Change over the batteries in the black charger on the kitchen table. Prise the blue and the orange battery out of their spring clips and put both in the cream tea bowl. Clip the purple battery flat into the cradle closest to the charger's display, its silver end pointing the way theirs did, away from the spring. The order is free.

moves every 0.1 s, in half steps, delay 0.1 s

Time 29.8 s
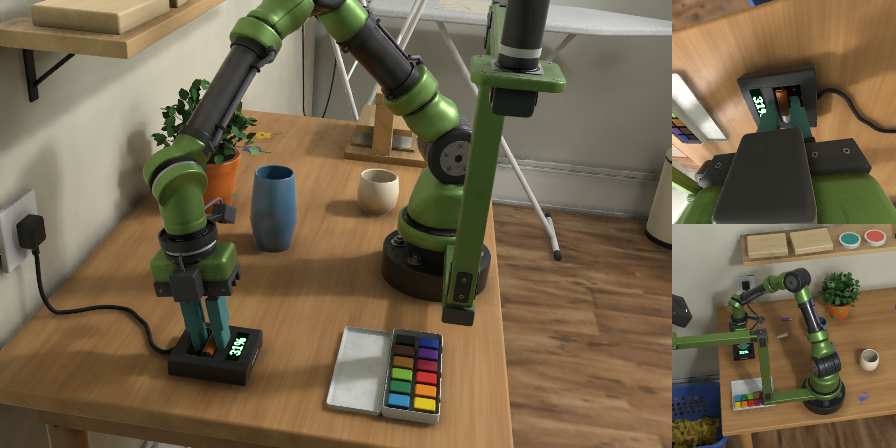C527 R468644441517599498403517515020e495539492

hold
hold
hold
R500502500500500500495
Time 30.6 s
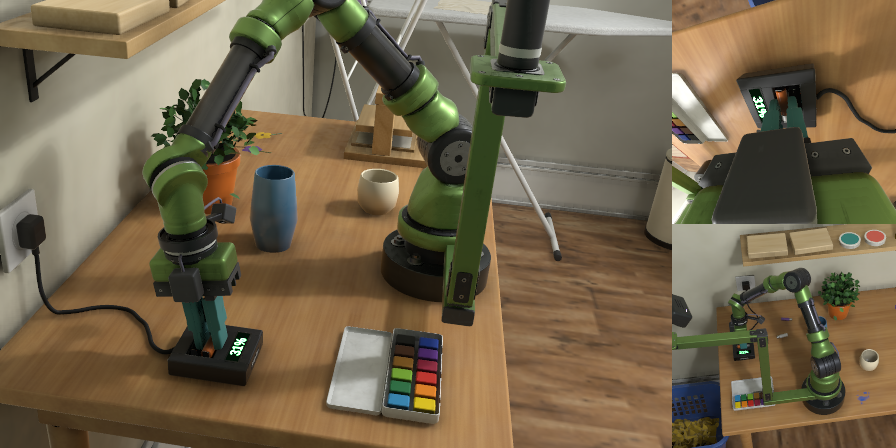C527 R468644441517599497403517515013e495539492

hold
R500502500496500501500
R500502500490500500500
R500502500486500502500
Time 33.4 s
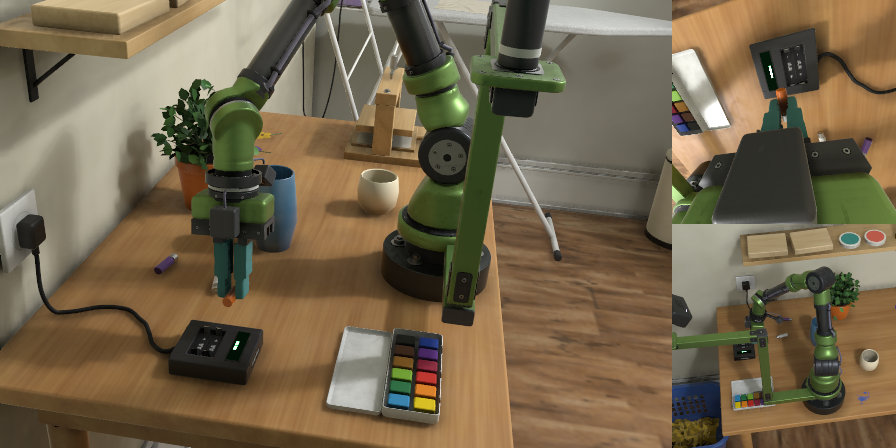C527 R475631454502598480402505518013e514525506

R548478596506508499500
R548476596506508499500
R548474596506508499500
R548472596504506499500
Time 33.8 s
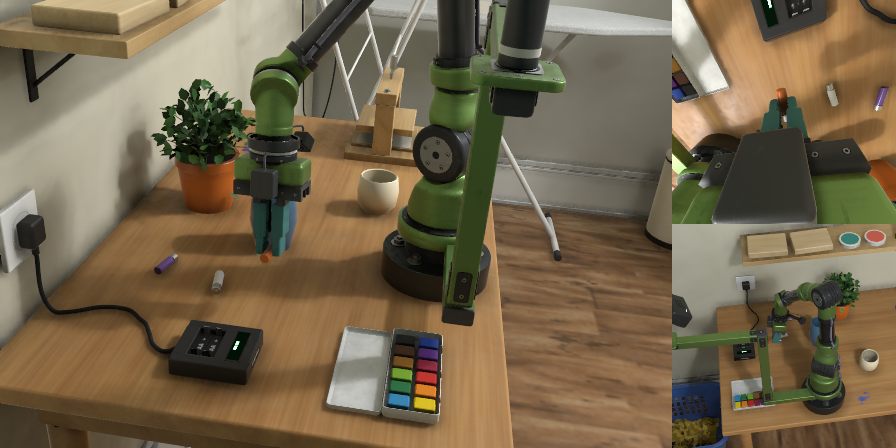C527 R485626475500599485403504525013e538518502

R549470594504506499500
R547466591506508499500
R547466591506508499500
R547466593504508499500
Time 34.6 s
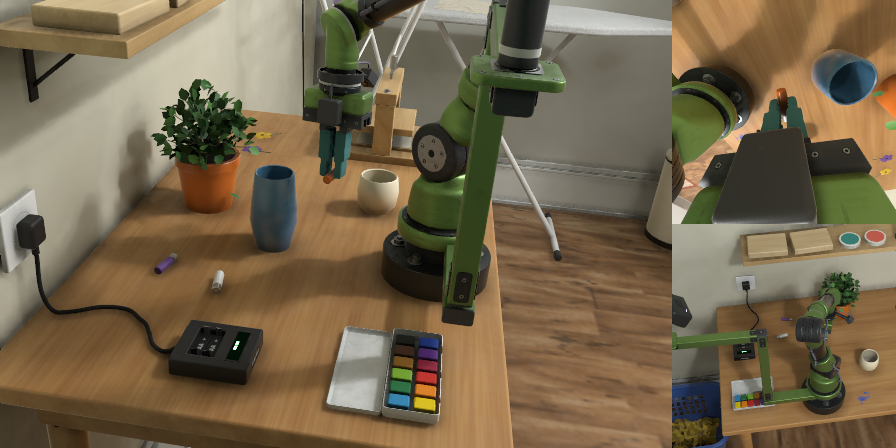C527 R506614516498600491407502537013e564523480

R550500600507506497500e475490518
R550510600507506497500e468486533
R548520600507508497500e462484546
R548528598506508499500e465484561
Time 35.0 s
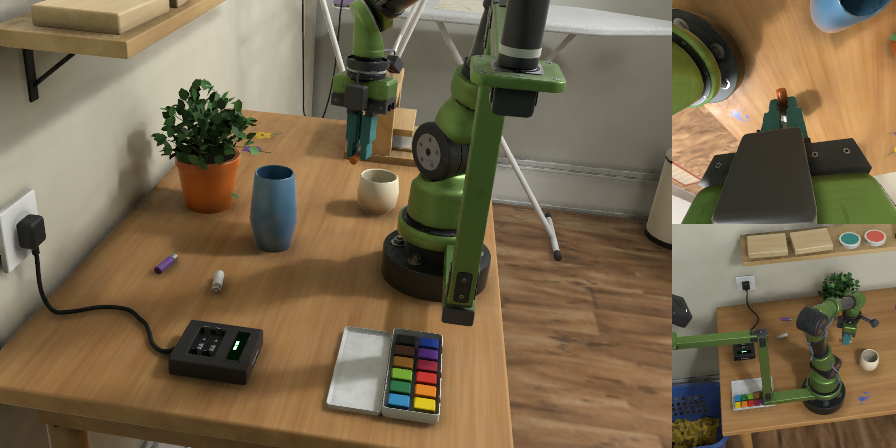C527 R517615538499600495409501542013e559521484

R545530593506508499500e470488568
R541532582507508497500
R529532558507506497500
R517528533
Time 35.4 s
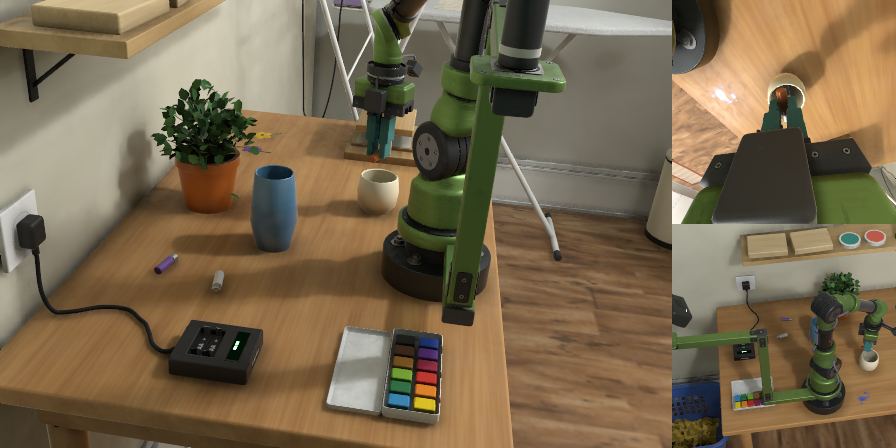C527 R527622557500600499412500548013e550518500

R507516516502502498500
R503506507
hold
hold
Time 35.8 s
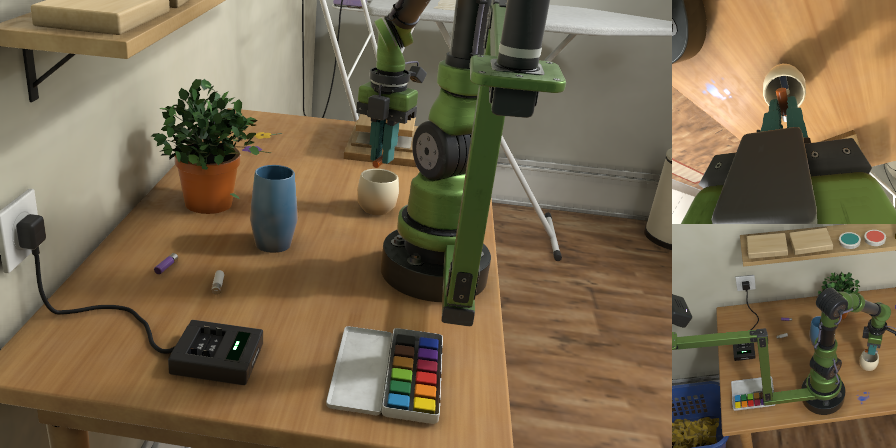C527 R528625559500600500413500549013e549518502

hold
R500512500
R500528500
R498542498
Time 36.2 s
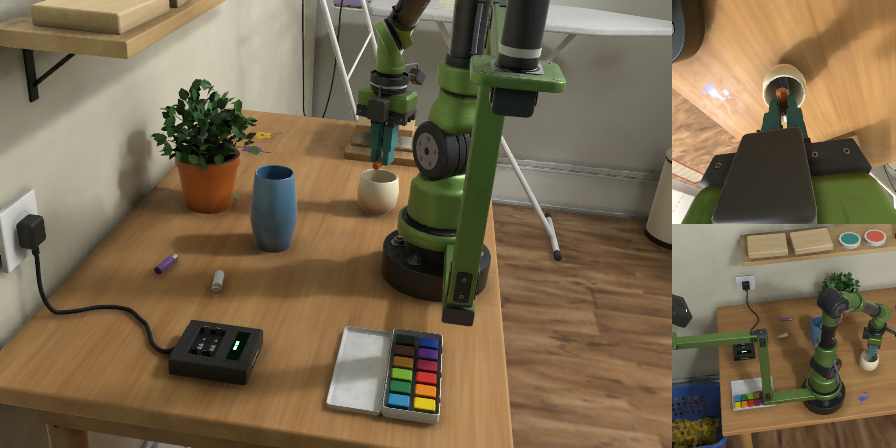C527 R528626559500600500413500548013e548518503

R498550498
R500550498
R500544500
R500532500
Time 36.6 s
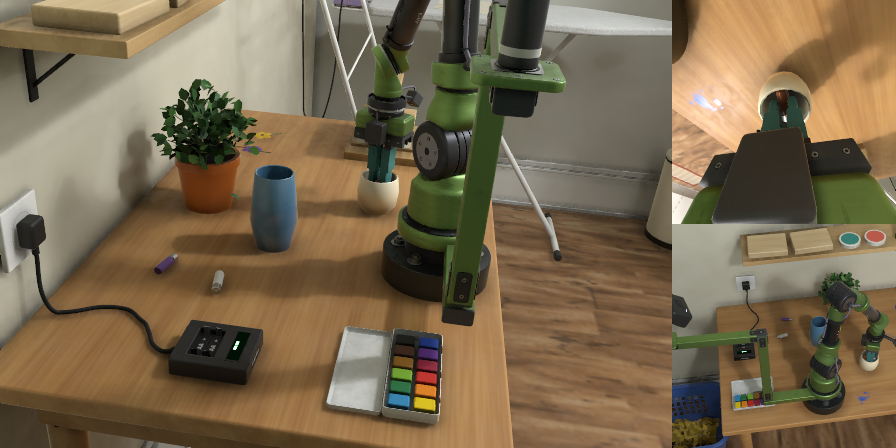C527 R528637558500600500413500548013e543518512

R500522500502500500510
R500510500502500500504
hold
hold
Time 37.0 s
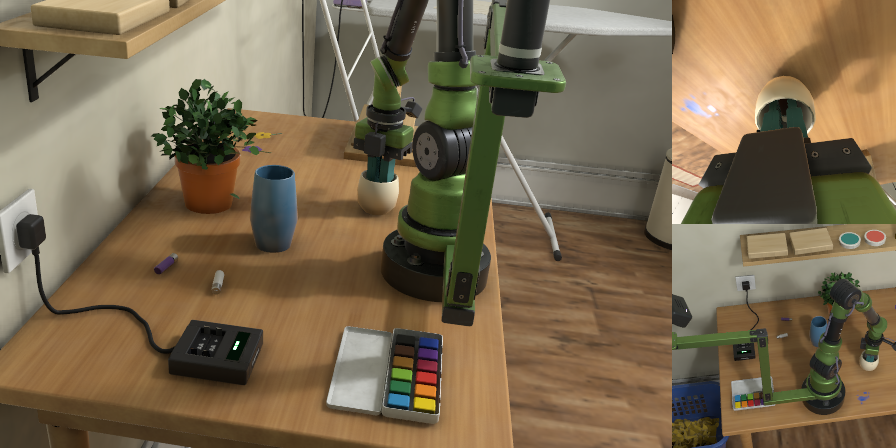C527 R528641559500600500413500549013e541519517

hold
hold
hold
hold
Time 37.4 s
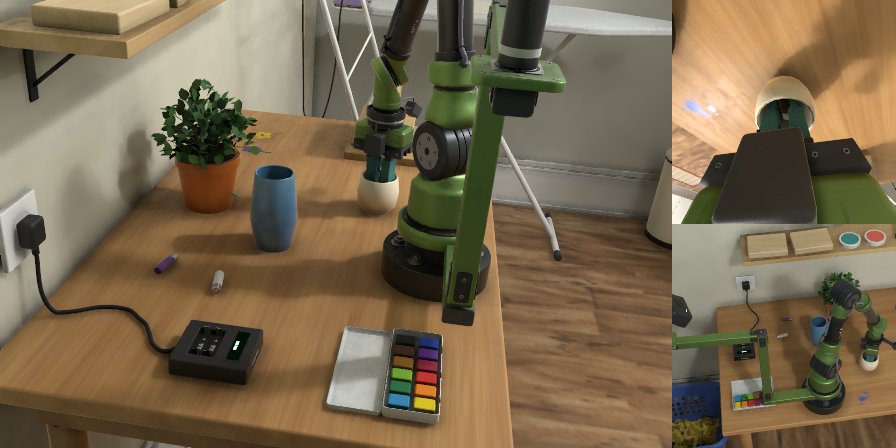C527 R528641559500600500413500549017e541519516

R500484500
R500466500
R498440500
R495422493500500500508
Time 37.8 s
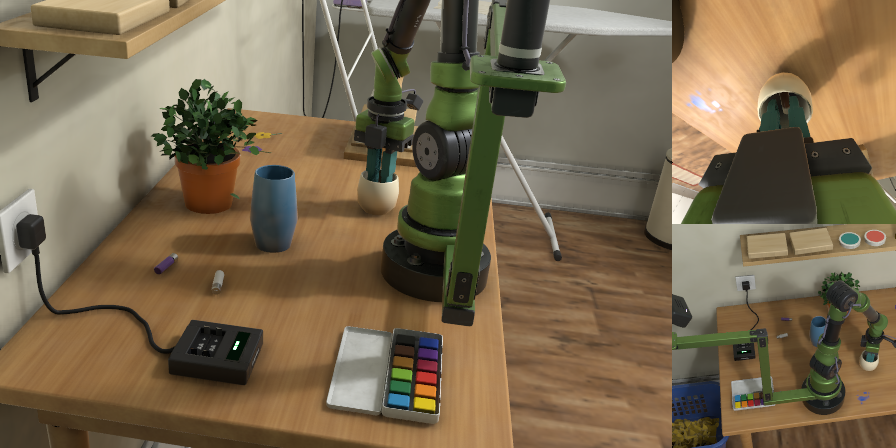C527 R528636558500600500413500549017e543519513

R483422469500498502500
R467432442
R460442426500498502500
R457448419500496502500
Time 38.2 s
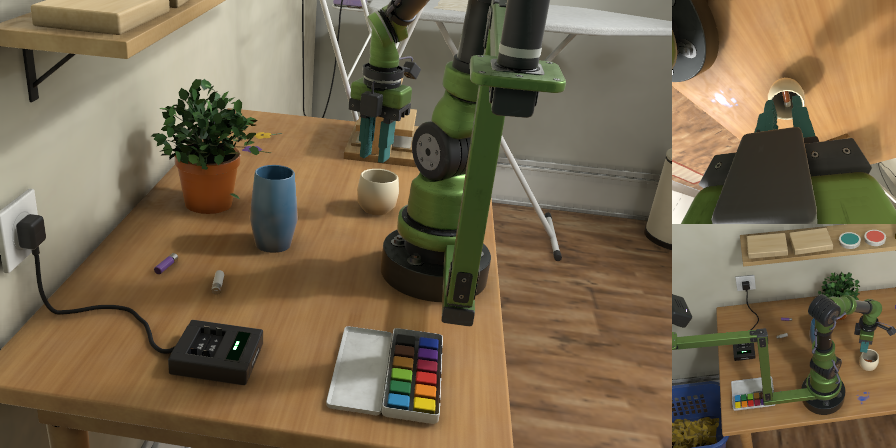C527 R523619550499600501412499548025e553518495

R454456415500496502500e546520435
R450464412500498502500e540522446
R451476410499498504500e537520462
R449486408499496504500e532516477
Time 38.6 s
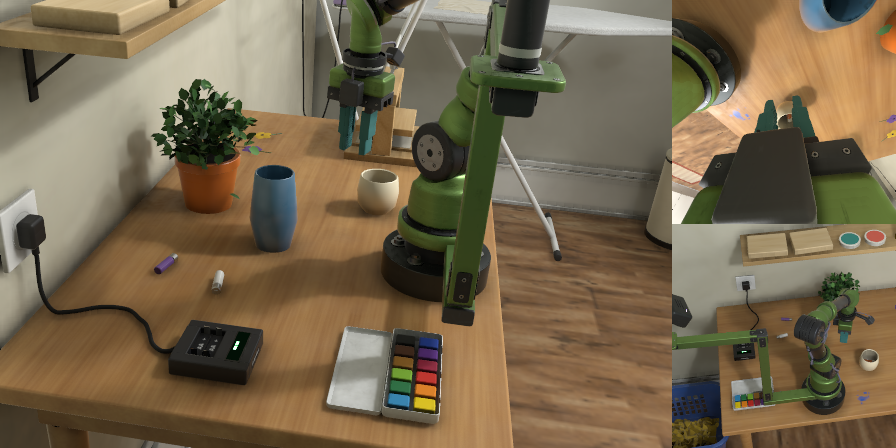C527 R512610531497600502411497546025e564523480

R447498408499496504500e522510490
R445506407499496504500e508504499
R445516409e492496509
R439526416499498504500e475486518
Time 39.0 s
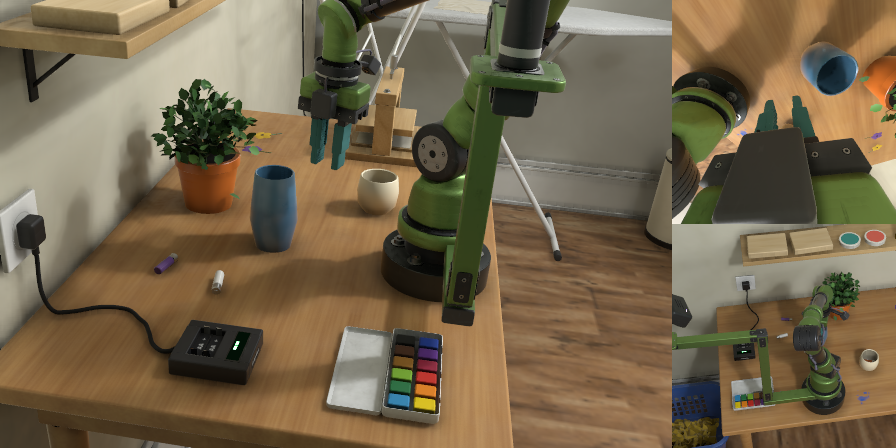C527 R501610512495600503410494543025e569525477

R431534427499496504500
R423540440499496504500
R418542455499498504500
R420542470499498504500
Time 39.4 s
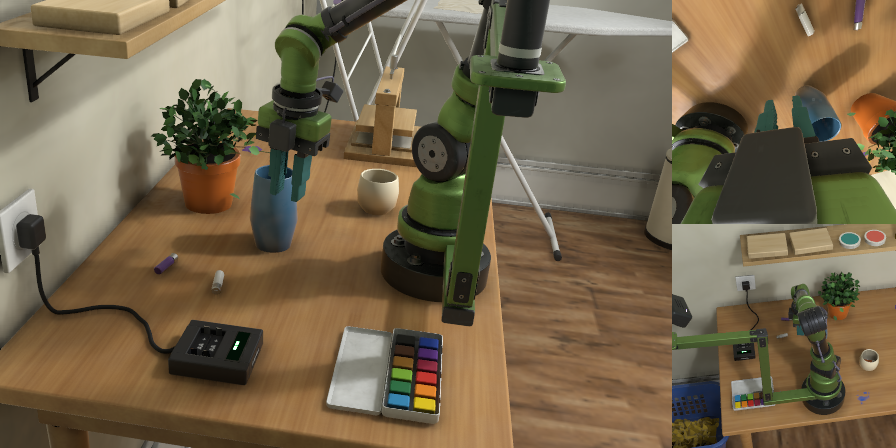C527 R486618497494600504409492541025e558521484

R420540480499496504500
R419540486e385512626
R416542492499498506500e388528598
R413548499
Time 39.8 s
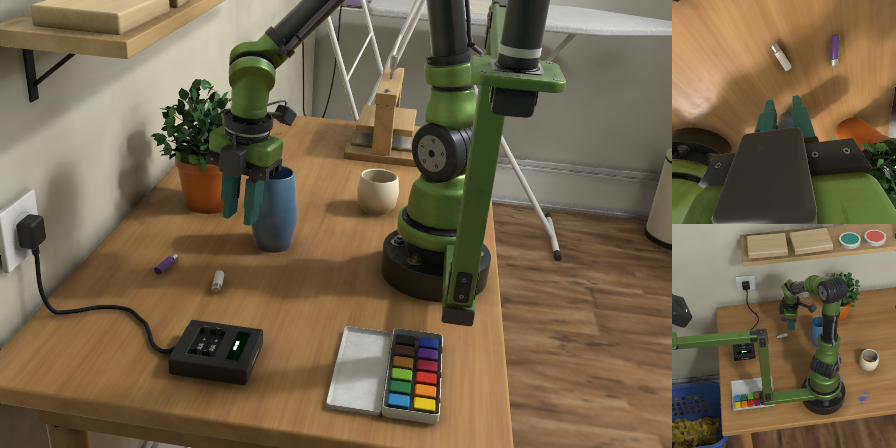C527 R469626494492600504408491539025e534519508

R410550507499498504500
R411550511499498504500
R421544511501498504500
R442534508
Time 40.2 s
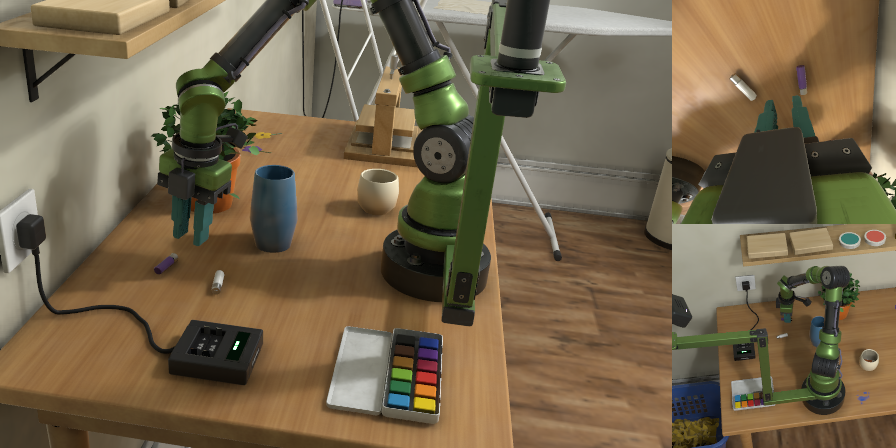C527 R450636495490599504408489538025e512529520

R464522506500498502500
R483510503
hold
hold
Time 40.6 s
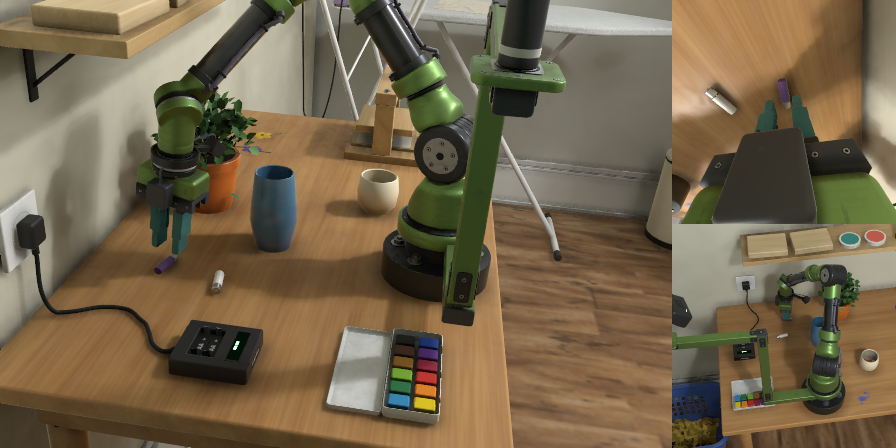C527 R443640496489599505408488536025e504534521

hold
hold
R496514497500498500500
R494526497500496500500
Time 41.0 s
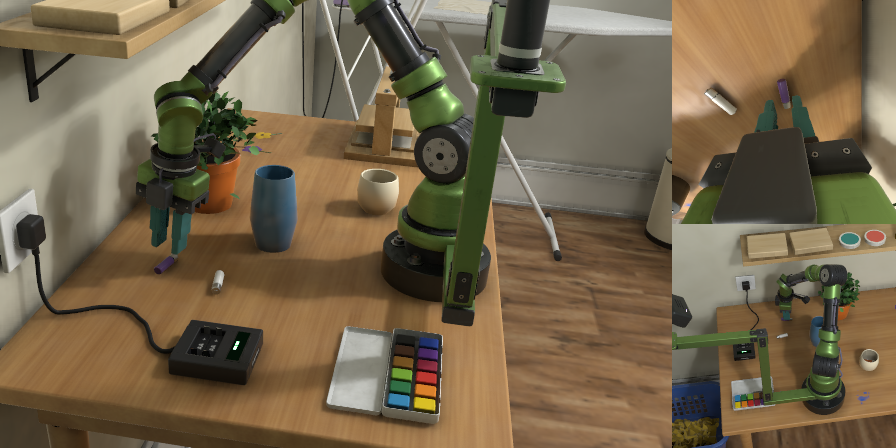C527 R443641496489599505408488536025e503535521

R494530499500496500500
R496528501
R496522499
R498514500
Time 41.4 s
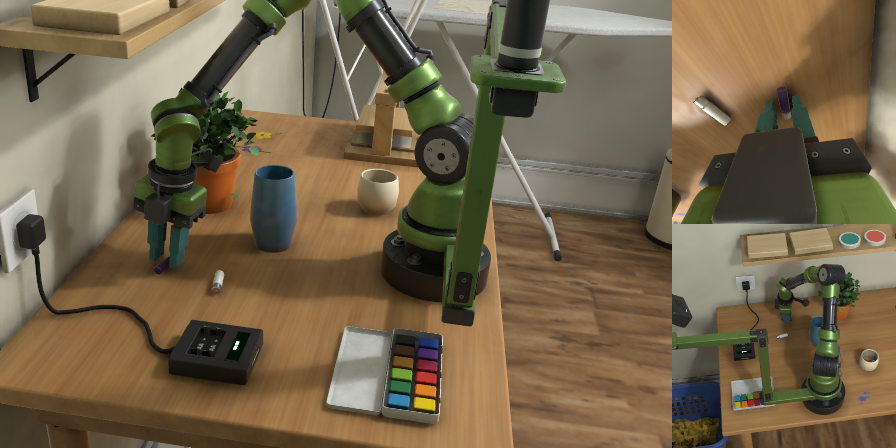C527 R442647496489599504407488534025e500537521

hold
hold
R500500500500500500496
hold
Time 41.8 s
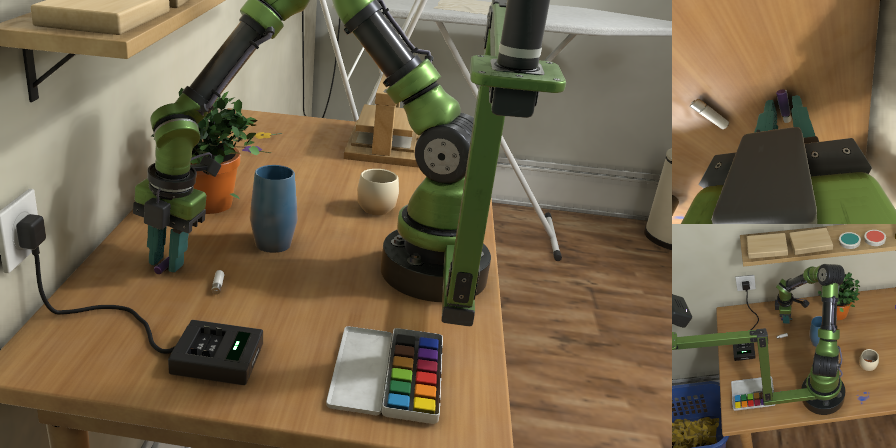C527 R442648496489599504407488534025e499538521

hold
hold
R500500500500500500496
hold
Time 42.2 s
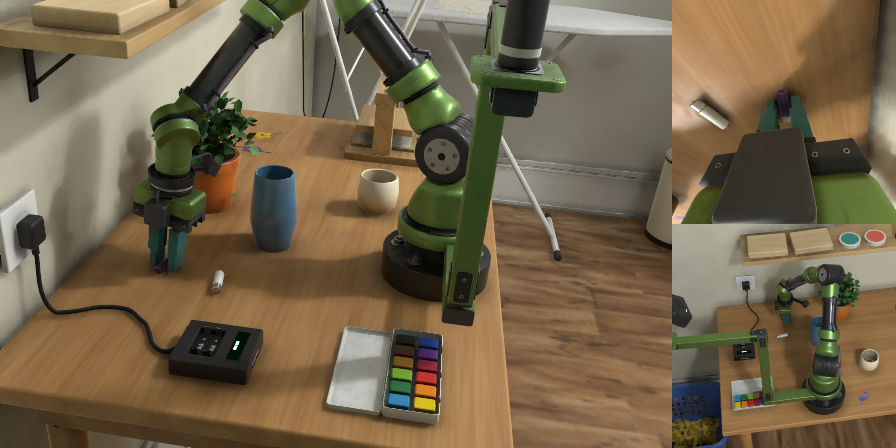C527 R442648496489599504407488534017e498538521

R500500500500500500496
hold
R500500500500500500496
hold
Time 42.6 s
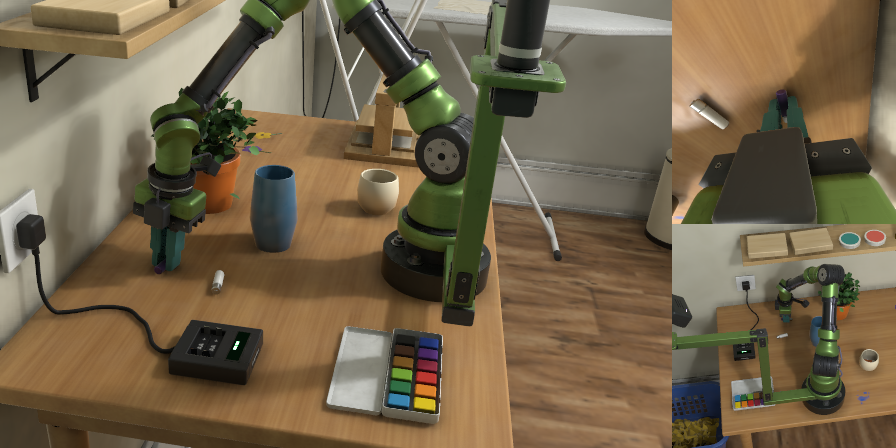C527 R442648496489599504407488534013e499538521

hold
hold
R502482498
R507466493498498500500
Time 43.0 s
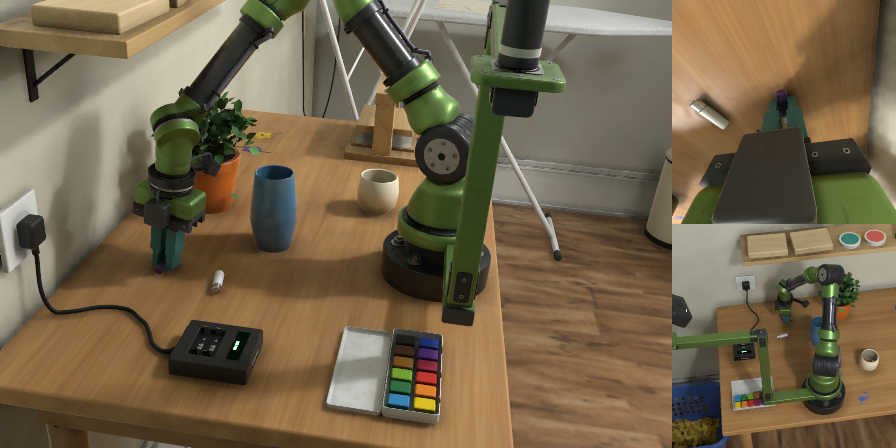C527 R442648496489599504407488534013e499538521

R518456467494496499500
R529454436489492496500
R539462415485490493500
R545474402483488491500e507496497
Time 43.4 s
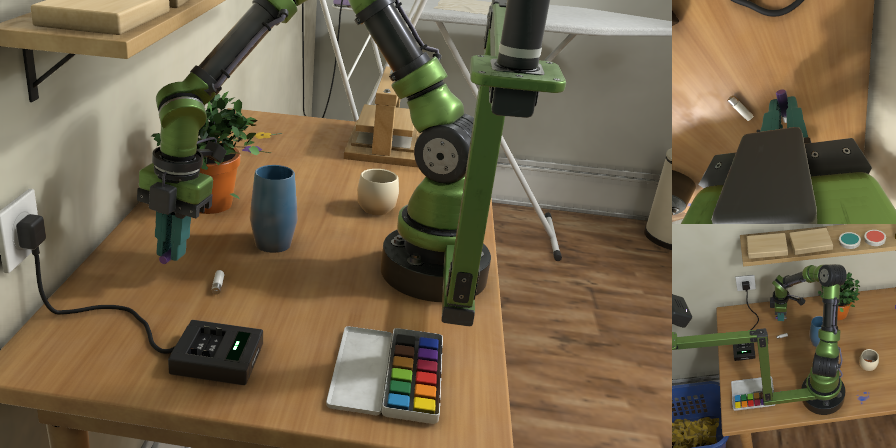C527 R447638486490599498405491531013e504534520

R547482394482488489500
R547484394482488489500
R549486395484486487500
R548490397484486485500
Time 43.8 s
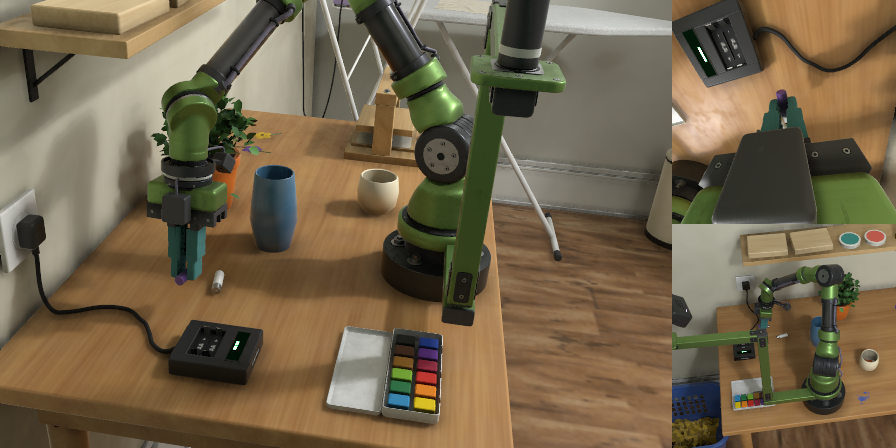C527 R457634464499599485403502522013e504533518

R546494400484488485500
R542500410486490487500
R531510436492492490500
R516516464495494493500
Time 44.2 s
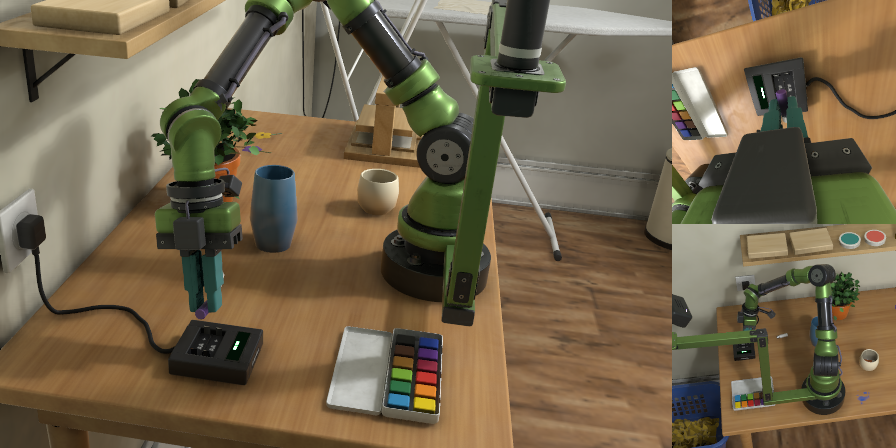C527 R467633443511596475402514513013e498537513

R507512485
hold
hold
hold
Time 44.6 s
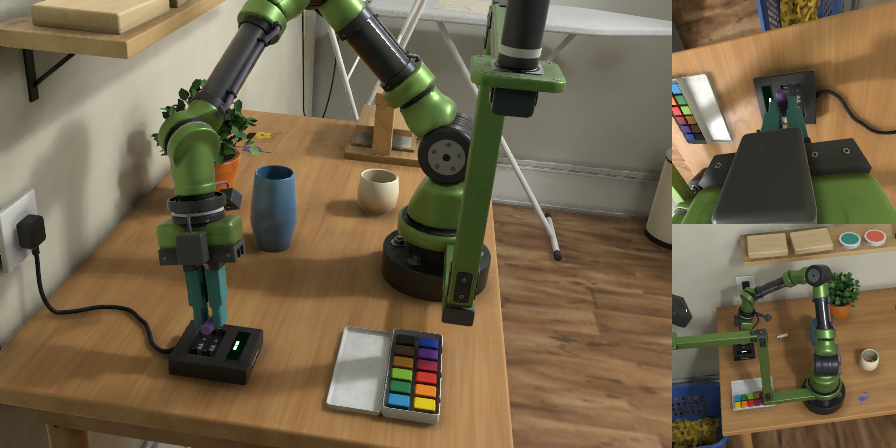C527 R468635440513596474402517511013e494539512

hold
R500514502
R500526500
R502526500
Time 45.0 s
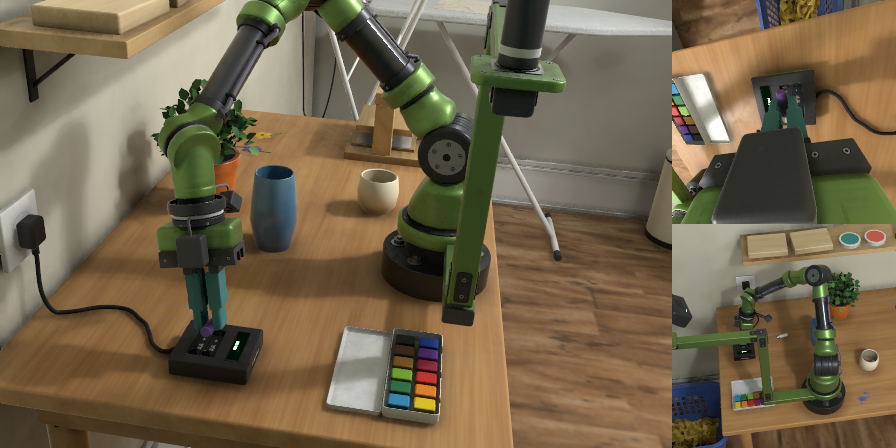C527 R468637440513596474402517511013e494540512

R502520502
R500512502
R499504504
hold
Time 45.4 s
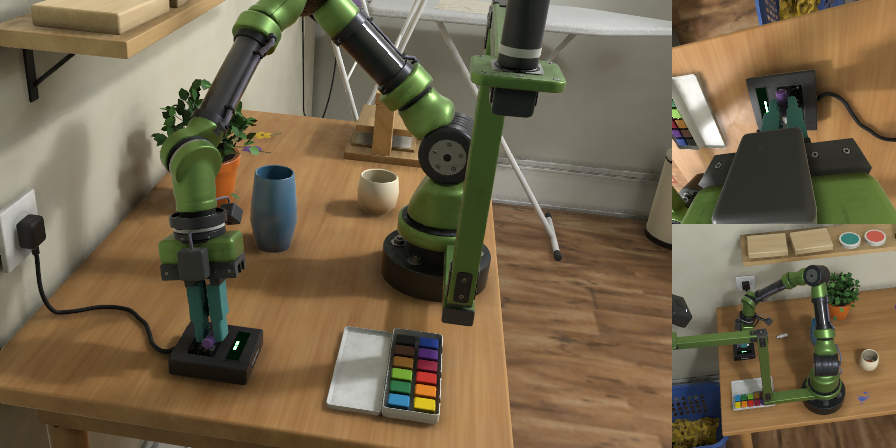C527 R469641440513596474402517511013e492542511

R501500504502502500500
R502502502506500499500
R500504502511500498500
R500504500513500496500
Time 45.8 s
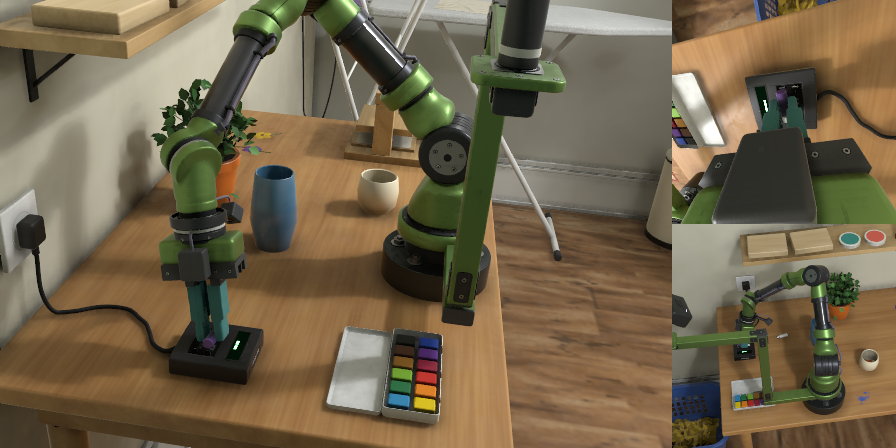C527 R469641441514596477402517512013e492541510

R500504500514500498500
R500508500516500499500
R500508500517500497500
R500508500517500497500
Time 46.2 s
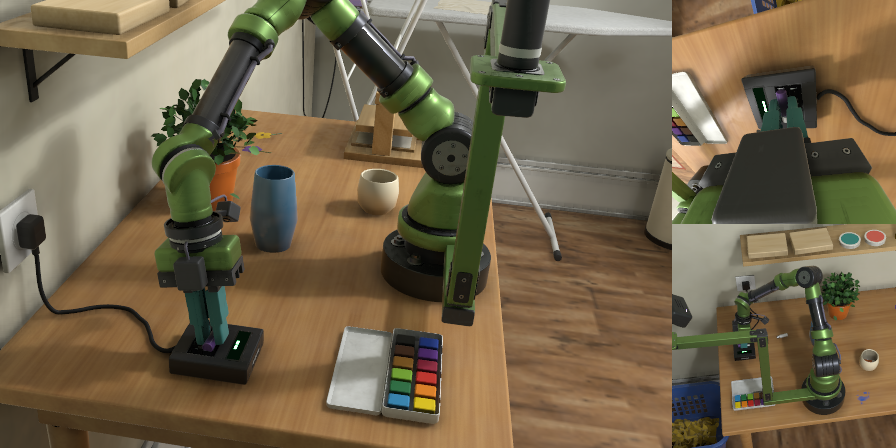C527 R469642441516598488402517514013e492542504

R500508498516500499500
hold
hold
R500502500500500500500
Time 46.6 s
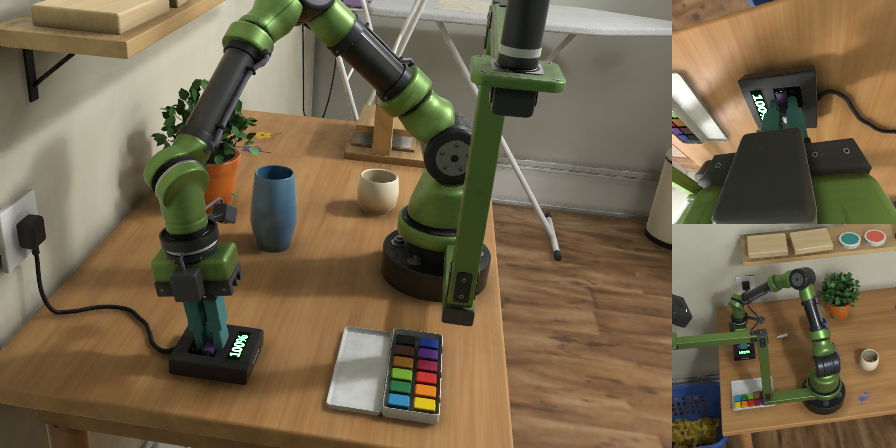C527 R469643441517599497403517515013e490543498

hold
R500502500500500500510
R500502500500500500505
hold
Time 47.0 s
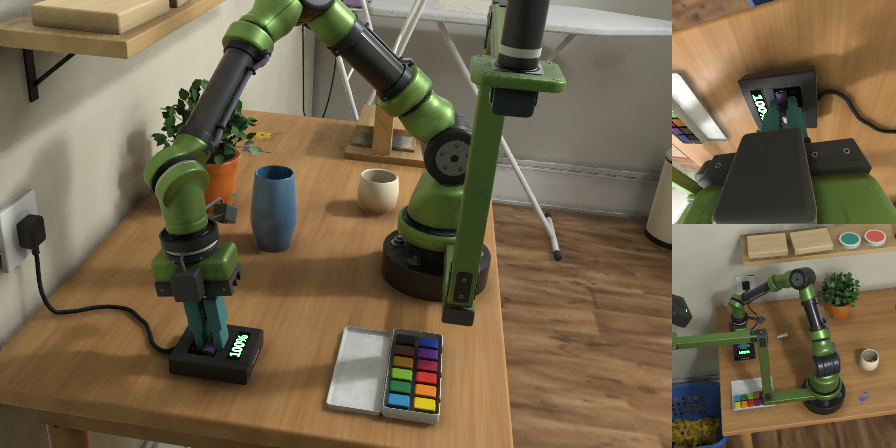C527 R469643441517599497403517515013e490543498

hold
R500500500
hold
R500500500
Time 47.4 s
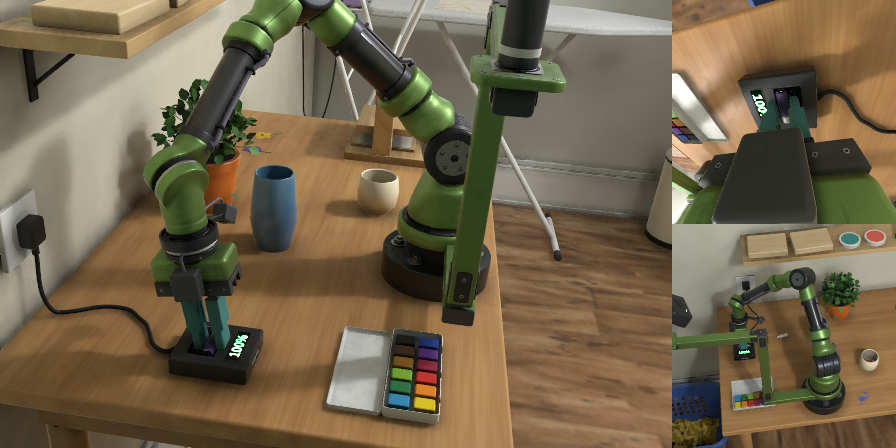C527 R469644441517599497403517515018e490543498

R500496502501500504500
R500490502502500511500
R500486500503500517500
R500486500502500521500
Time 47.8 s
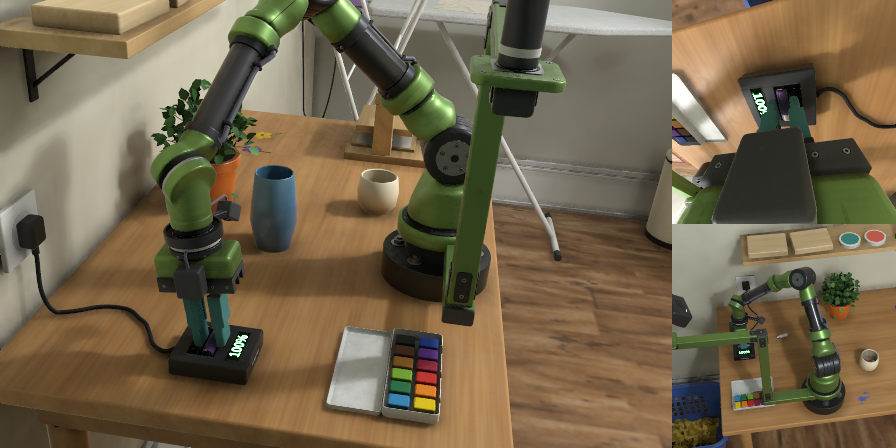C527 R469642441511599498402511515018e492541498

R500490500501500516500
R500496500502500511500
R500498500501500506500
hold
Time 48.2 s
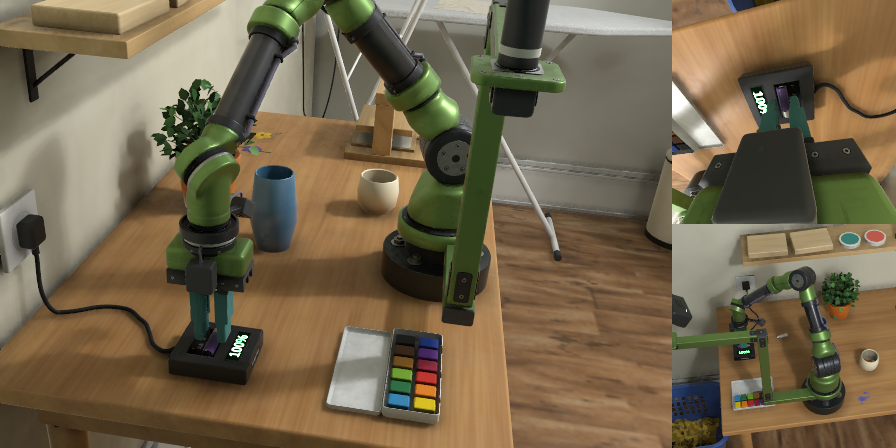C527 R469640441500600500401500515018e498536496

hold
R500500500500500500482
hold
hold
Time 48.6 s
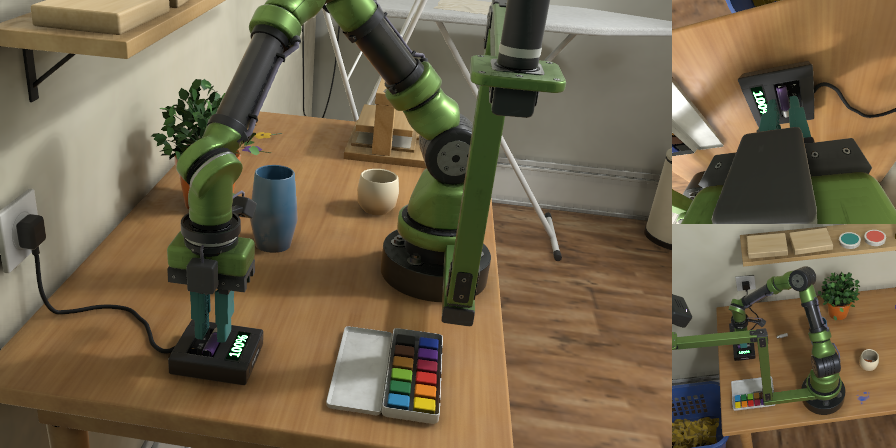C527 R469640441500600500401500516018e498536496

hold
hold
hold
hold
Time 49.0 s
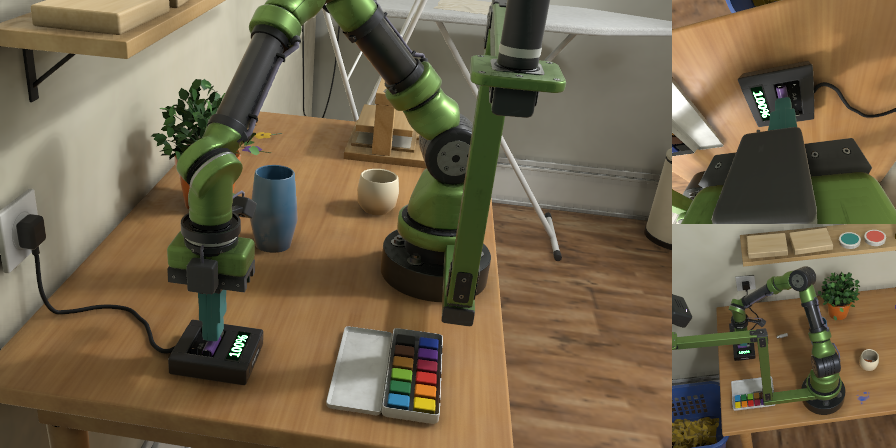C527 R469640441500600500401500516000e498536496

R500504500
R500508500
R500510500
R500508500
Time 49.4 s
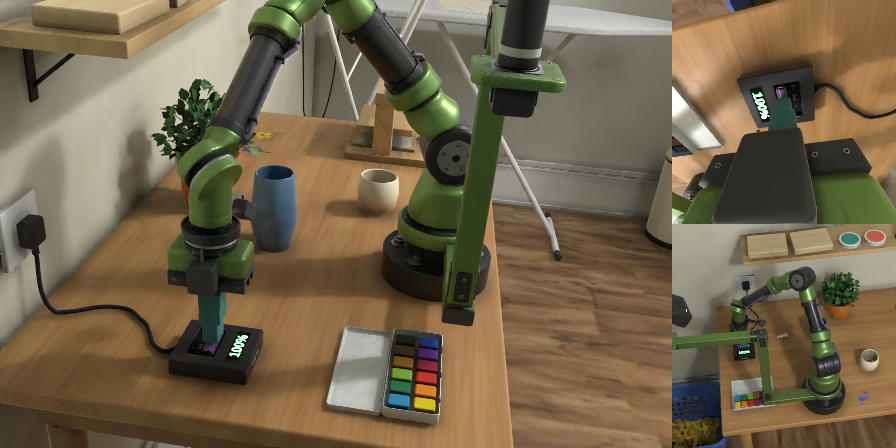C527 R469641441500600500401500516000e498536496

R500508500
hold
hold
R500496500
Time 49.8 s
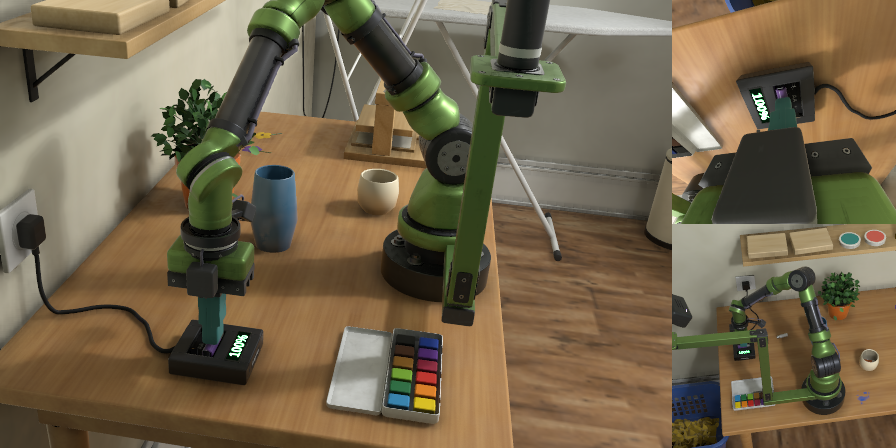C527 R469642441500600500401500516000e497537496

R502482500500500500540
R504458501500500500540e518484513
R508440503500500500540
R509434508500500500540
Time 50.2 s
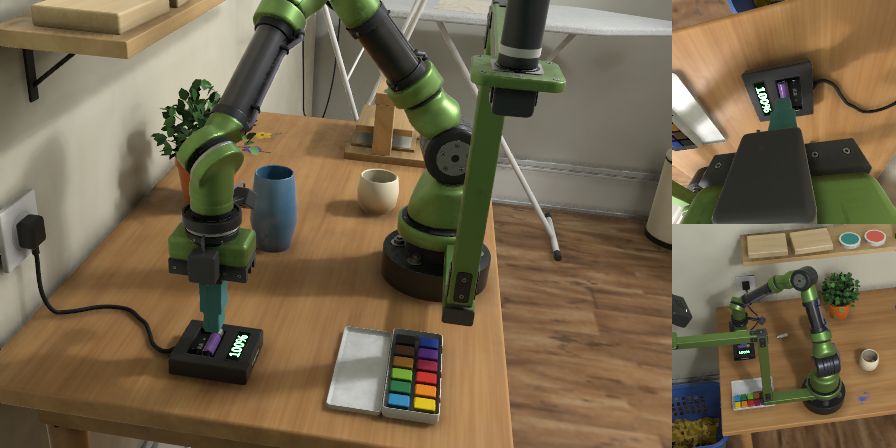C527 R469633442500600500401500516005e501533498

R513438508500500500540
R511452508500500500540
R507470505500500500540
R504486503500500498540
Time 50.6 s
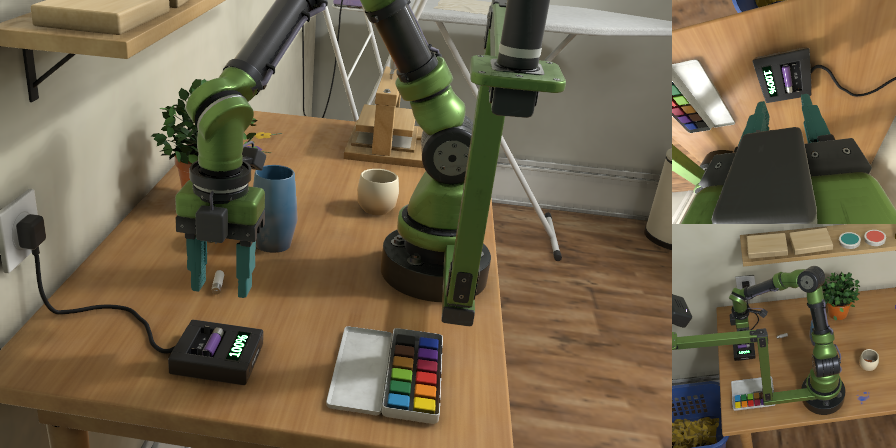C527 R471623443499600500401500516055e508528500

R500496500500500498532
hold
R500500500
hold
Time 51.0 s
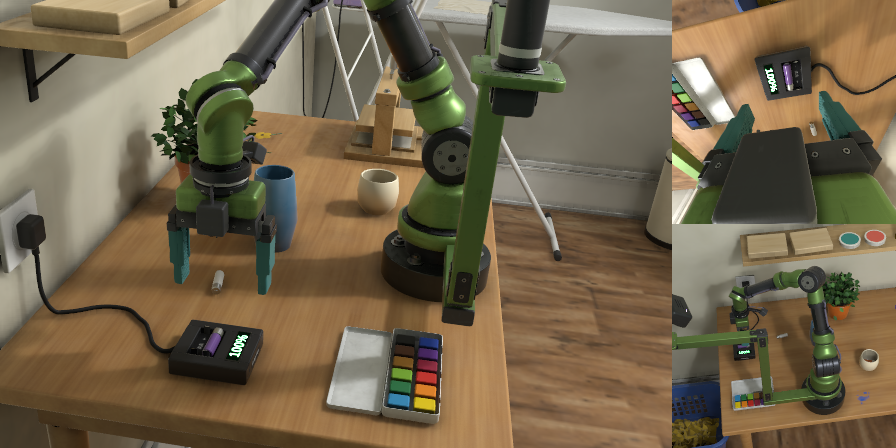C527 R472622443500600500401500515094e509528501

hold
hold
hold
hold
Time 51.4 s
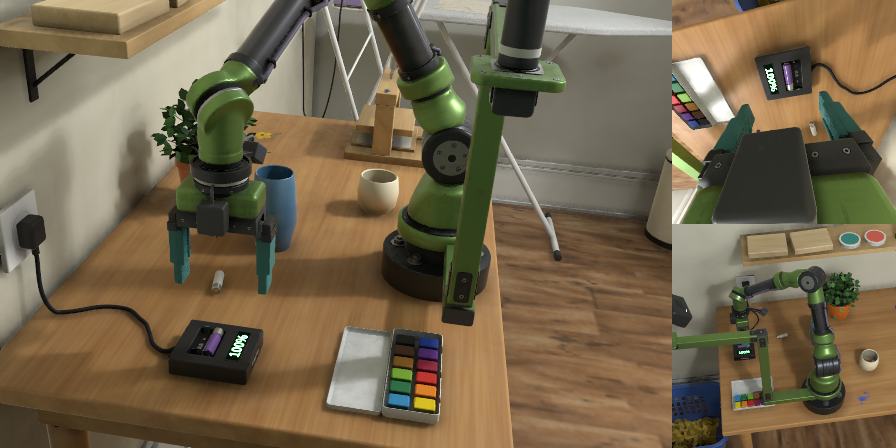C527 R472622443500600500401500515094e509528501

hold
hold
hold
hold
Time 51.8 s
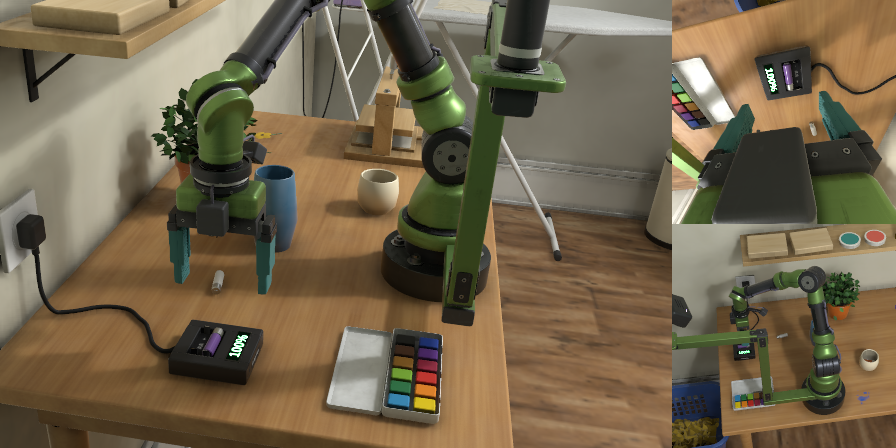C527 R472622443500600500401500515094e509528501

hold
hold
hold
hold
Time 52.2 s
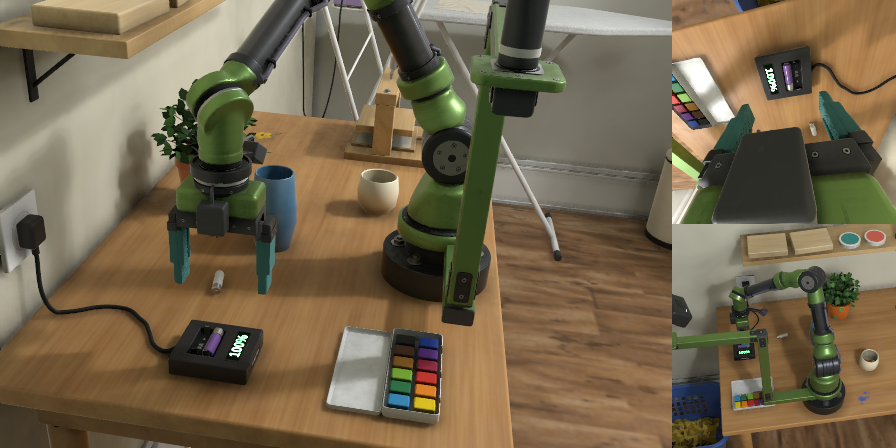C527 R472622443500600500401500516094e509528501

hold
